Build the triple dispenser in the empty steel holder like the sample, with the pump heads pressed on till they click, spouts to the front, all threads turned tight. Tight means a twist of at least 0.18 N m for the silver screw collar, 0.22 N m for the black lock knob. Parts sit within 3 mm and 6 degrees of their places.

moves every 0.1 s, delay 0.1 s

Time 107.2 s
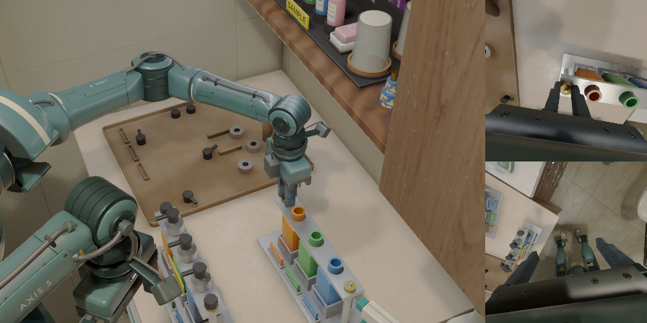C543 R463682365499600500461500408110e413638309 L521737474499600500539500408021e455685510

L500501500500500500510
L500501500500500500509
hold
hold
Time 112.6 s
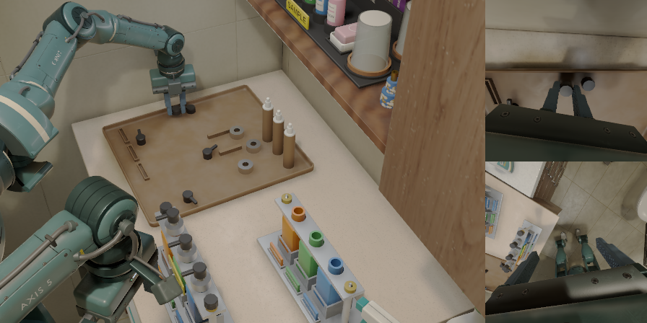C543 R463682365499600500461500408110e413638309 L454761579500600500597501523025e411668531

L530483453500496500500
L531485452499495500500
L531487451499496500500
L530487451499496500500e506497499
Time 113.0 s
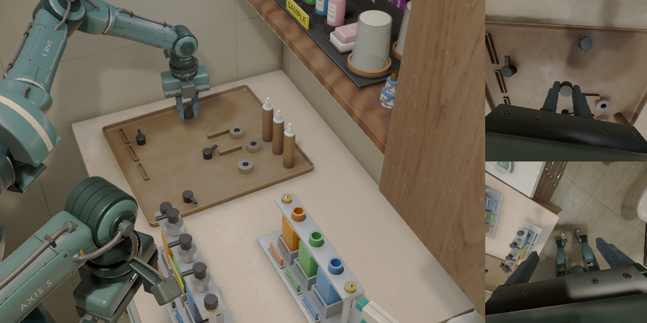C543 R463682364499600500461500408110e413638309 L465753562499600500596501528025e409660530

L530487452500496500500
L531486452500495500500
L530487452500496500500
L531487451499496500500
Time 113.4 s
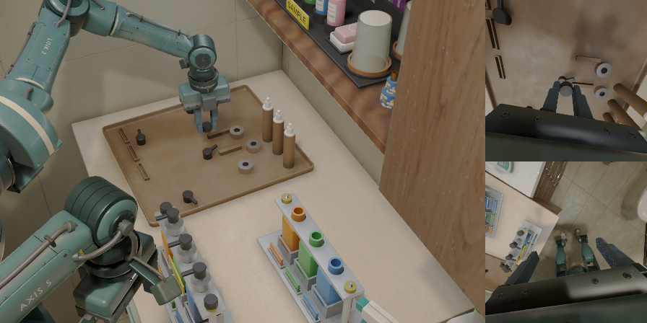C543 R463682365499600500461500408110e413638309 L478747542499600500594501534025e412658530

L531486452499496500500
L531486452500496500500
L530487452500496500500
L530487451500496500500
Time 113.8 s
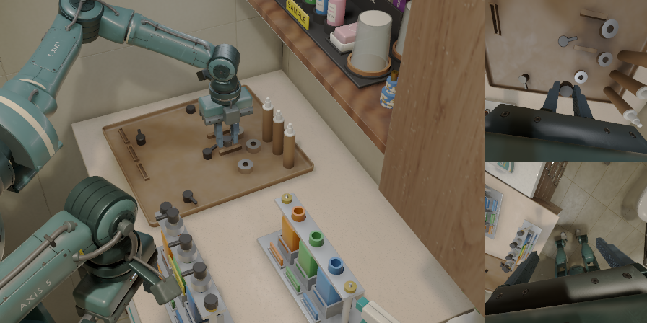C543 R463682365499600500461500408110e413638309 L491741522499600500592501539025e421662529

L531486451500495500500
L531486452500496499500
L531487453500496499500
L530487452500495500500
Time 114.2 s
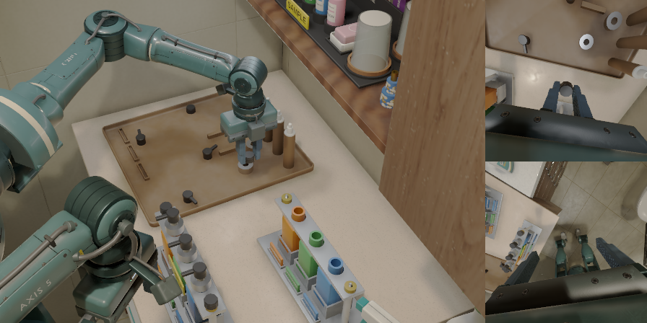C543 R463682365499600500461500408110e413638309 L503736502499600500590501544025e433672526

L530489452500493500500
L529492453500491500500e540521470
L525496460500491500500
L518499471500491499500
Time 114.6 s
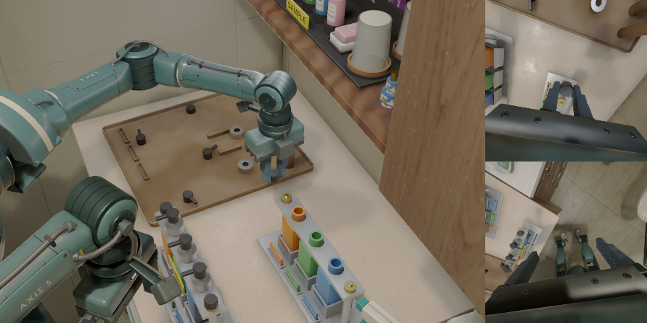C543 R463682365499600500461500408110e413638309 L516731482499600500585501553025e450684515

L509502485
L503503495
L500504500
L500505500
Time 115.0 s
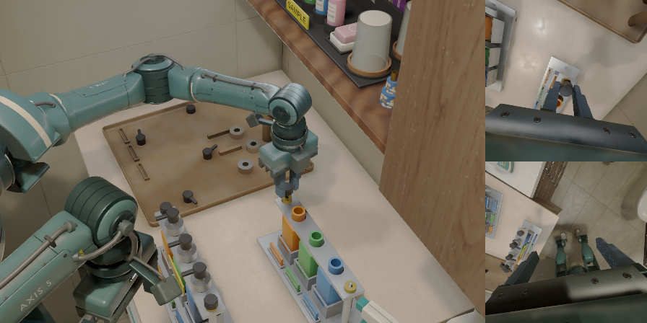C543 R463682365499600500461500408110e413638309 L521731474500600500580500560025e456686509

hold
hold
hold
L499502500
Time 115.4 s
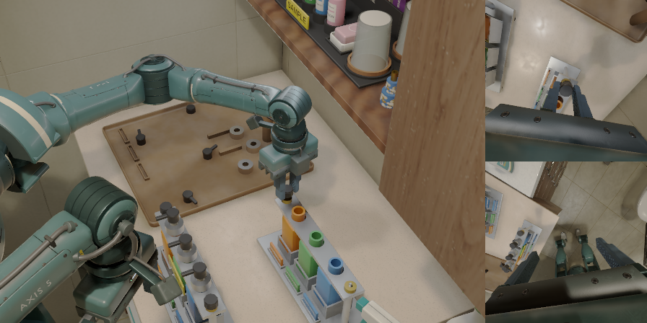C543 R463682365499600500461500408110e413638309 L521732474500600500581500559025e456687509

L499503499
L500504499
L500504500
L500504500
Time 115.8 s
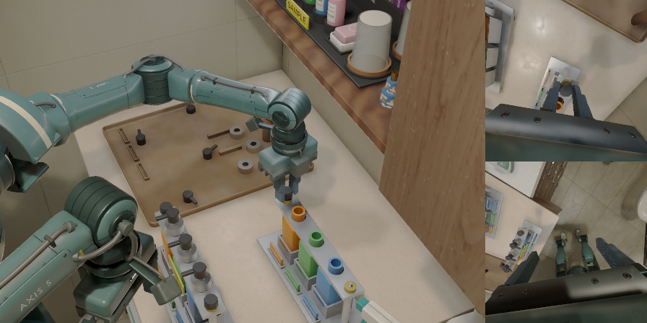C543 R463682365499600500461500408110e413638309 L521734474500600500580500559025e456687510

L500503500500502500500
L500503500500515500500
L500503500500531500500
L500503500500545500500
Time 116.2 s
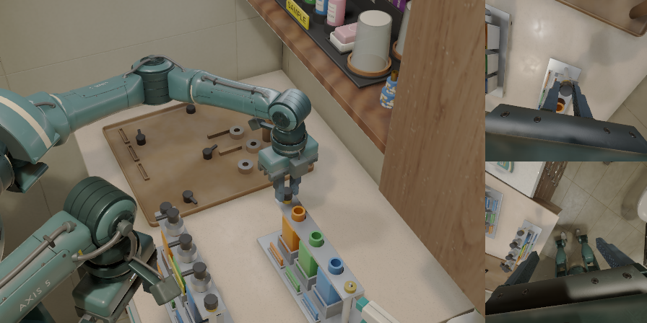C543 R463682364499600500461500408110e413638309 L521734474500600500588500548025e456687509

L500503500500553501500
L500503500500556500500
L500503500500558500500
L500503500500558501500
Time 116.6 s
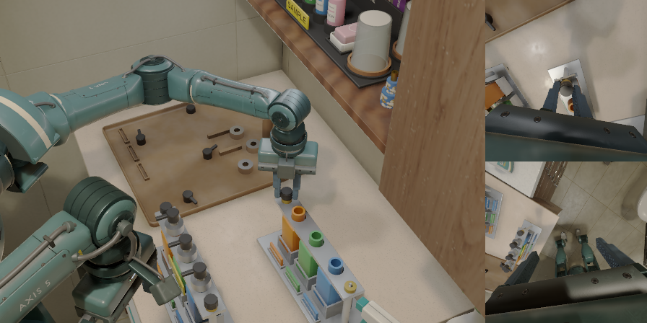C543 R463682364499600500461500408110e413638309 L521734474500600500597500476025e455687510

L500503500500558501500e499497501
L500503500500557500500
L500503500500558500500
L501503500500558501500
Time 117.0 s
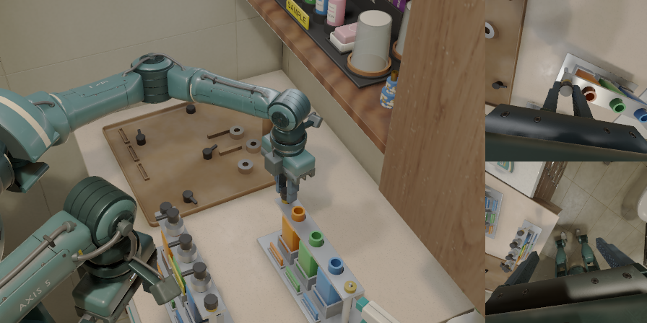C543 R463682364499600500461500408110e413638309 L520734474500600500550500413025e455686510

L501503500500558501500
L501503500500557500500
L501503500500558500500
L501503500500557500500
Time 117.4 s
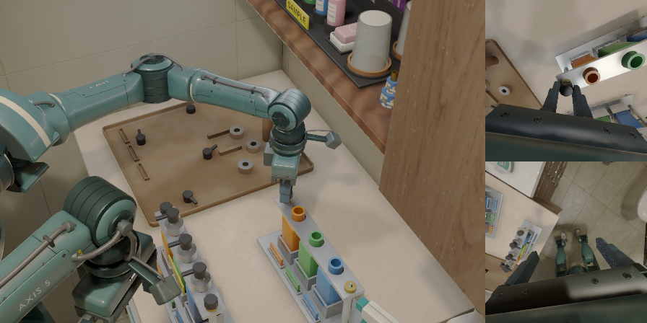C543 R463682365500600500461500408110e413638309 L520734474499600500471500404025e456686510

L501503500500557500500e501497500
L501503499500557500500
L501503499500558500500
L501503499500558500500
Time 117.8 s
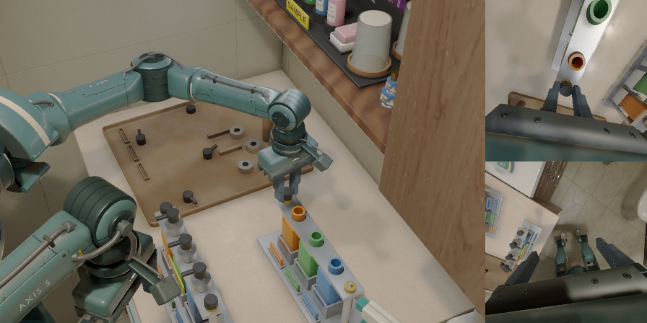C543 R463682365499600500461500408110e413638309 L521734474499600500411500455025e456685510

L501503499500557500500
L501503499500557500500
L500503499500558501500
L500503499500557501500
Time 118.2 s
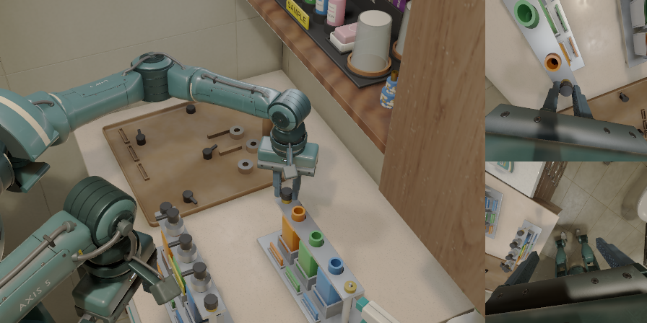C543 R463682365500600500461500408110e413638309 L521734474500600500406500534025e456685510

L500503499500558501500e499497501
L500503499500558501500
L500503499500557501500
L500503499500557501500
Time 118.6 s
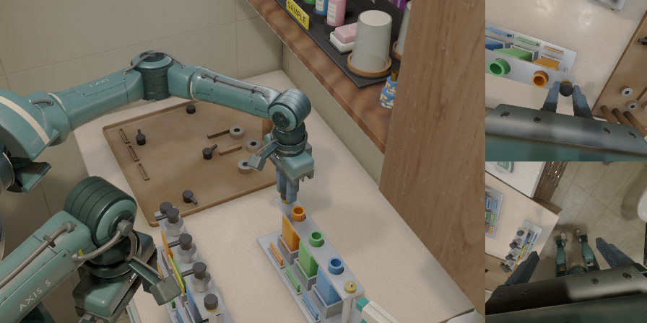C543 R463682365499600500461500408110e413638309 L521734474500600500460500592025e456684510

L500503499500555501500
L500503499500542501500
L500503499500526501500
L500503499500513500500
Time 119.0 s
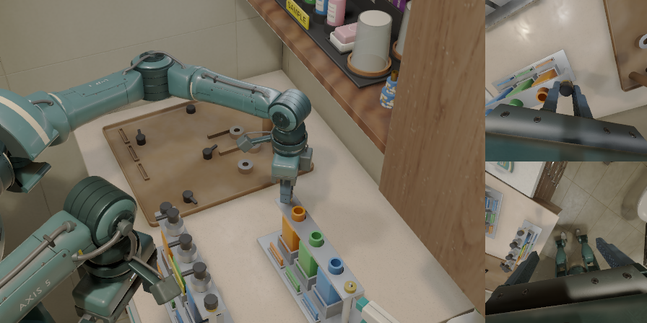C543 R463682365500600500461500408110e413638309 L521734474500600500525500597025e456685510

hold
hold
L500503500500500501510
L500503500500500501508
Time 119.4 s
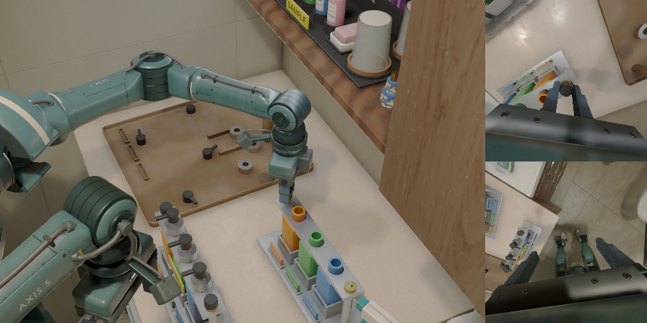C543 R463682365499600500461500408110e413638309 L521734474500600500532500595025e456685510

L500501500500500500500
hold
L500499500500498500500
L500500500500485500500
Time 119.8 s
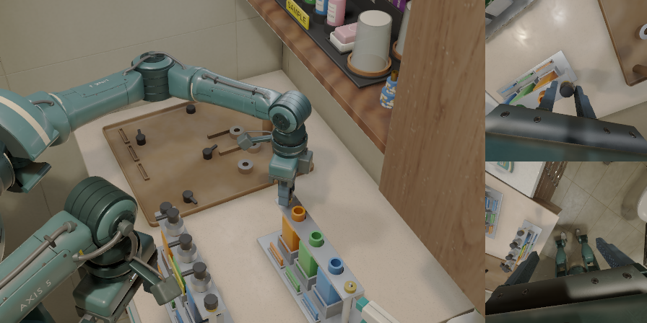C543 R463682364499600500461500408110e413638309 L521735474499600500532500595033e456685510

L501500500500469500500
L500500501500456500500
L500500500500448500500
L500500500501445500500e500498500
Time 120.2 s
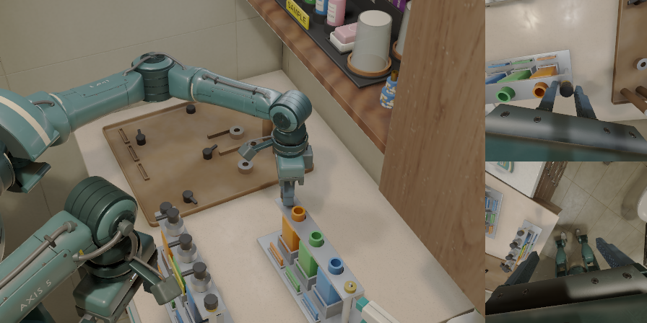C543 R463682365499600500461500408110e413638309 L521735474499600500484500599033e456685510

L500500500501444500500
L500500500500443500500
L500500500500443500500
L500500500500444500500
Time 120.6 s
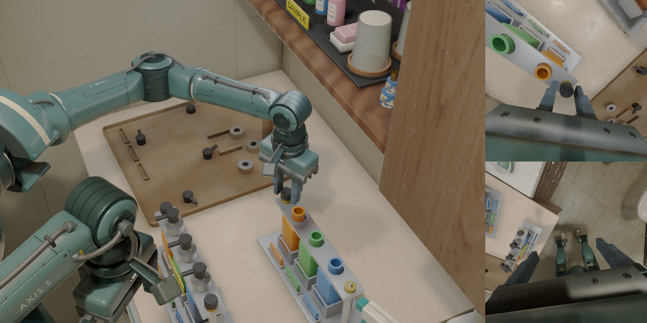C543 R463682365499600500461500408110e413638309 L521735474499600500418499557033e456685510

L500500500500444500500
L500500500500444500500
L500500500500443500500e499499501
L500500500501444500500
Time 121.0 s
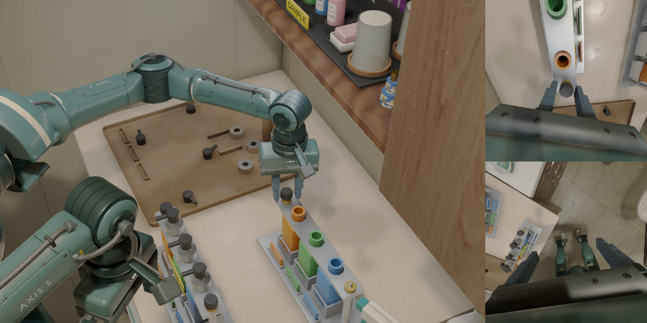C543 R463682365499600500461500408110e413638309 L521735474499600500402499480033e456686510

L500500500501443500500
L500500500500444500500
L500500500500443500500
L500500500500443500500
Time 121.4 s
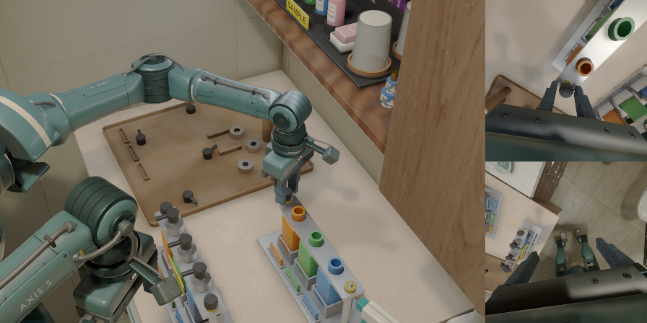C543 R463682364499600500461500408110e413638309 L521735474499600500447500415033e456686510

L500500500500444500500e499498501
L500500500500443500500
L500499500500443500500
L500500500500443500500
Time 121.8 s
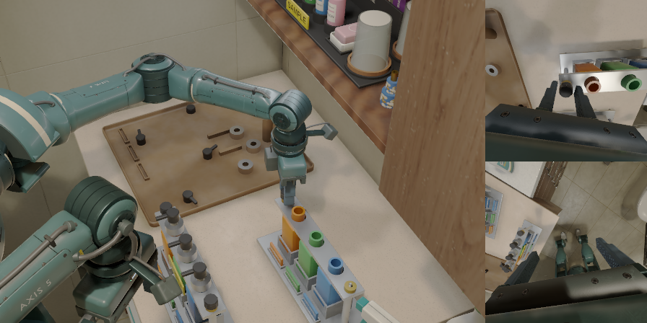C543 R463682365499600500461500408110e413638309 L521735474499600500524500403033e456686510

L500500500500443500500
L500500500501444500500
L500500500501444500500
L500500500500444500500e499499501
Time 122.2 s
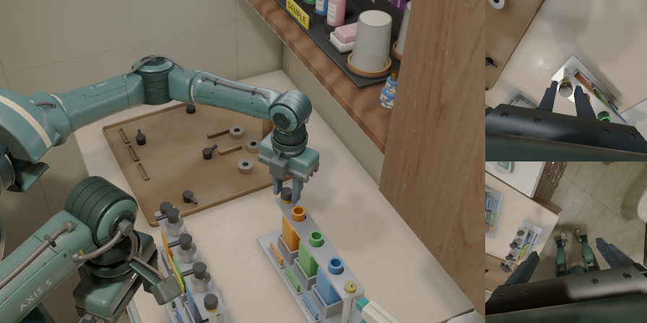C543 R463682365499600500461500408110e413638309 L521735474499600500587501451033e456687509

L500500500500444500500
L500500500500444500500
L500500500500446500500
L500500500500458499500
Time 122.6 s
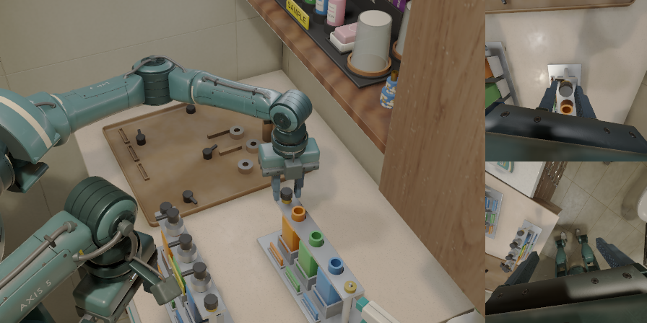C543 R463682364499600500461500408110e413638309 L521735474499600500596501528033e456687509

L500500500500474500500
L500500500500488500500
hold
hold
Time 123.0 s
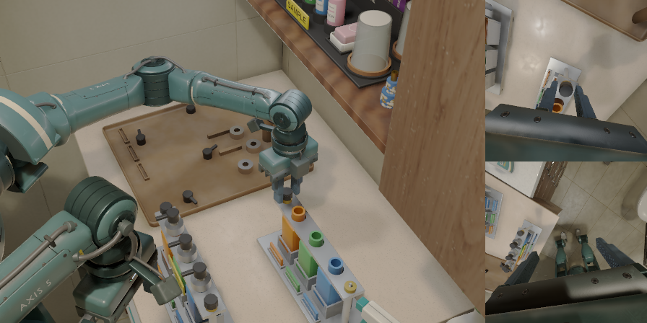C543 R463682365499600500461500408110e413638309 L521735474499600500581501558033e456688509

L500500500500501500483
hold
hold
hold
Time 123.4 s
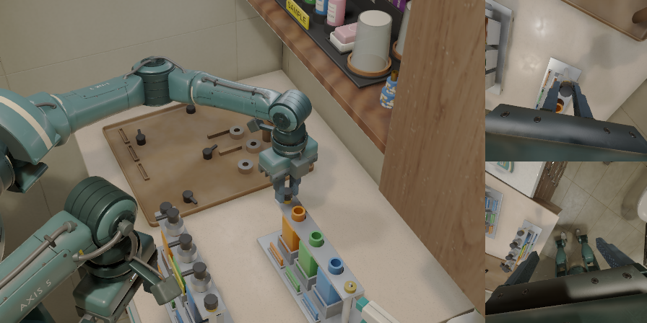C543 R463682365499600500461500408110e413638309 L521735474499600500582501558025e456688509

L500500500500502500500
L500500500500515500500
L500500500500531500500
L500500500500545500500
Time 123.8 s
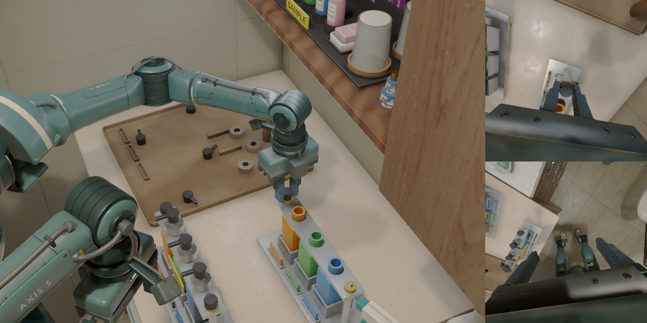C543 R463682365499600500461500408110e413638309 L521735474499600500589501546024e456688509

L500500500500553500500e500496501
L500500500500556500500
L500500500500556500500
L500500501500557500500
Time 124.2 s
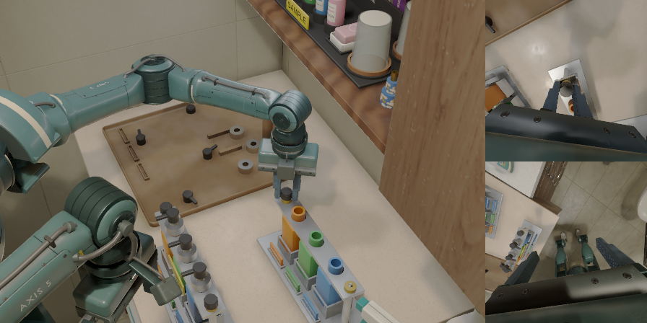C543 R463682364499600500461500408110e413638309 L521735474499600500596501474024e456687510

L500500501499557500500
L501500501499557500500
L501500500500556500500
L501500500500556500500
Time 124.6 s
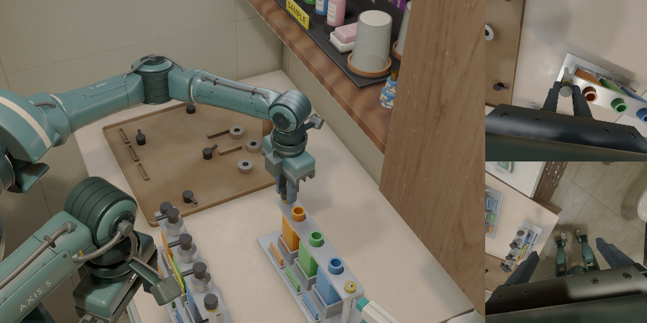C543 R463682364499600500461500408110e413638309 L520735474499600500547501412024e456687510

L501500500500556500500e499497501
L501500501500557500500
L501500501499557500500
L501500500499557500500
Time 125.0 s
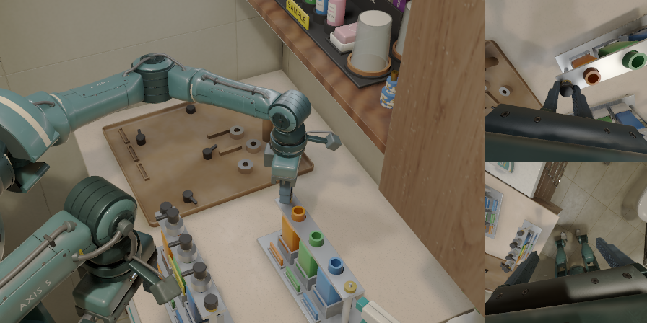C543 R463682365499600500461500408110e413638309 L520735474499600500470500405024e456686510

L501500500500557500500
L501500500500557500500
L501500500500556500500
L501500500500557500500e501496500
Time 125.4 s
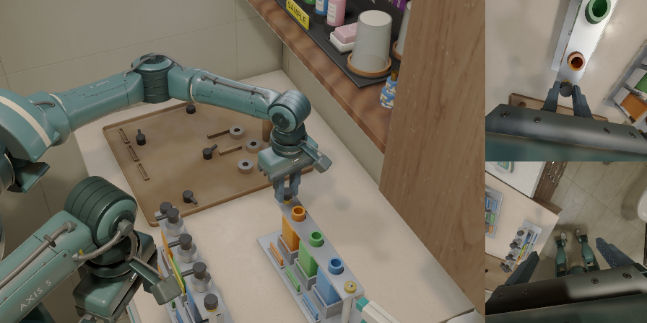C543 R463682365499600500461500408110e413638309 L521735474499600500410500457024e455686510

L501500500500557500500
L501500500500557501500
L501500500500557501500
L501500500500557500500
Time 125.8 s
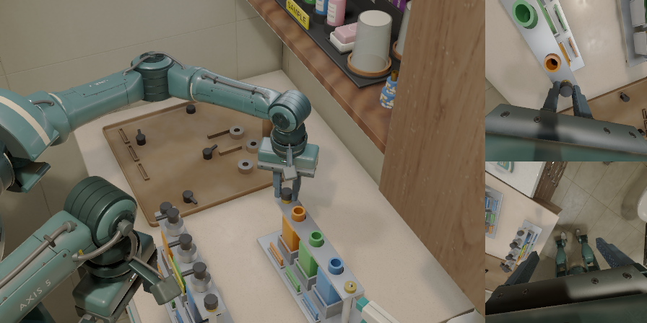C543 R463682365499600500461500408110e413638309 L521735474499600500406499535024e456685510

L501500500500557500500
L500500500500556500500
L500500500500556500500
L500500500500556500500
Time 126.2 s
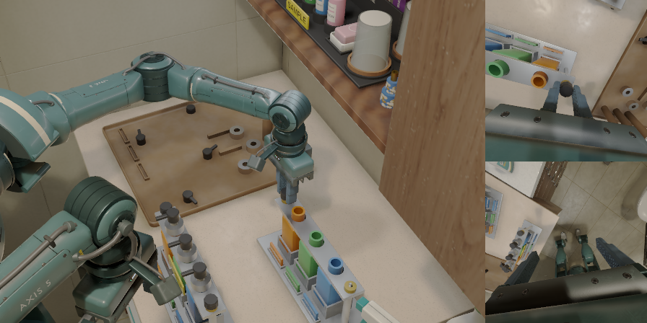C543 R463682365499600500461500408110e413638309 L521735474499600500461500592024e456685510

L500500500500554500500e501497500
L500500500500541501500
L500500500500526501500
L500500500500512500500
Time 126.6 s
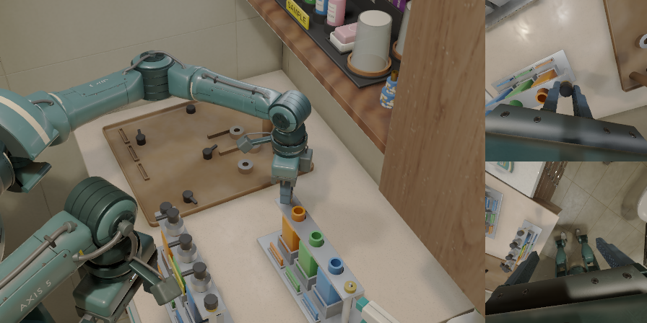C543 R463682364499600500461500408110e413638309 L521735474499600500525500597024e456684510

L500500500500504500500
hold
hold
L500500500500500500510
L500500500500500500509
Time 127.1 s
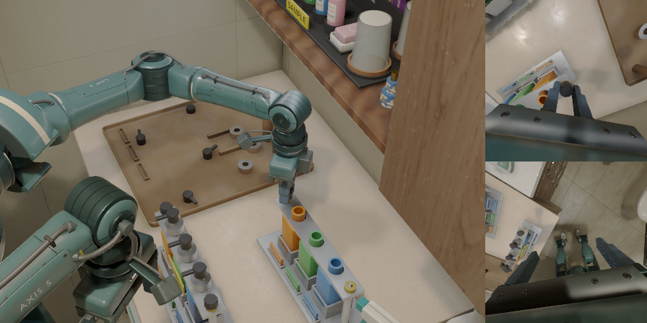C543 R463682365499600500461500408110e413638309 L521735474499600500532500595024e456684510

hold
hold
L500500500500492500500
L500500500500477500500
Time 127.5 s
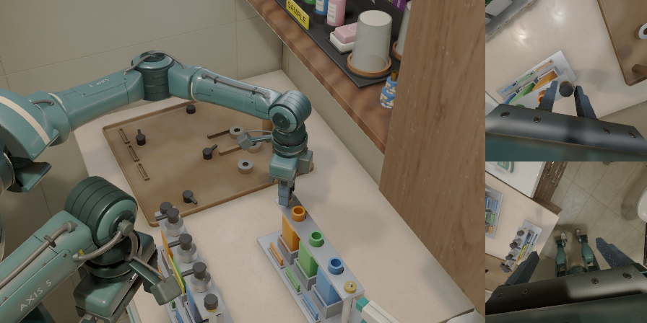C543 R463682365499600500461500408110e413638309 L521735474499600500532500595033e456684510

L500500500500462500500
L500500500500451500500
L500500500500446500500
L500500500500443500500
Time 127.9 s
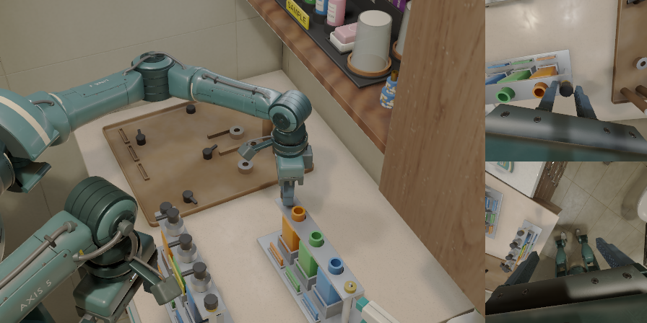C543 R463682365499600500461500408110e413638309 L521735474499600500485500599033e456685510

L500500500500444500500e499498501
L500500500500443500500
L500499500500443500500
L500500501501444500500
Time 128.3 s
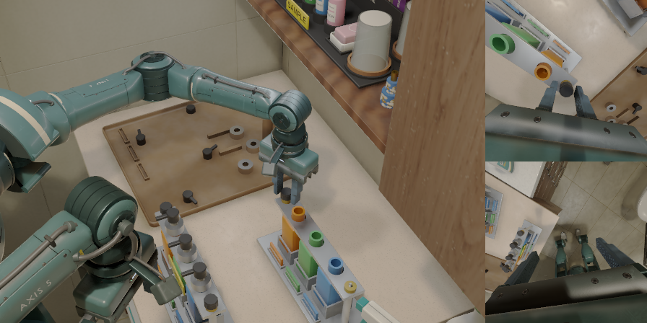C543 R463682365499600500461500408110e413638309 L521735474499600500418500557033e456685510

L500500501501443500500
L500500500500443500500
L500500499500444500500
L500500500500444500500e499498501
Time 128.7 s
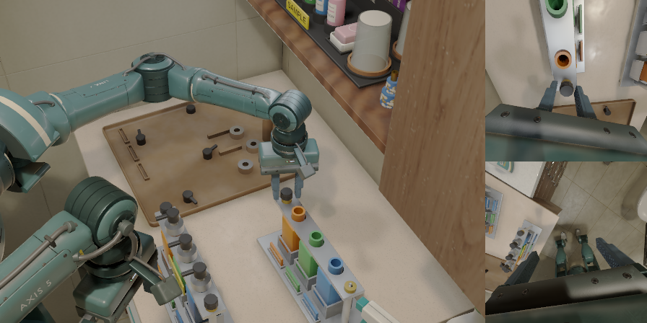C543 R463682365499600500461500408110e413638309 L521735474499600500402499480033e456686510

L500500500500444500500
L500500500500443500500
L500500500500443500500
L500500500500444500500
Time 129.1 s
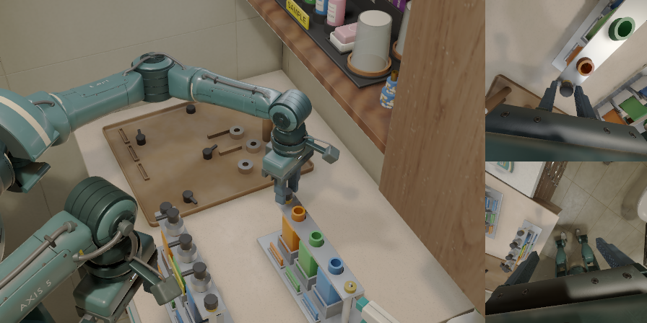C543 R463682365499600500461500408110e413638309 L521735474499600500447499415033e456685510

L500500500500444500500
L500500500500444500500
L500500500500444500500
L500500500500443500500e501497500
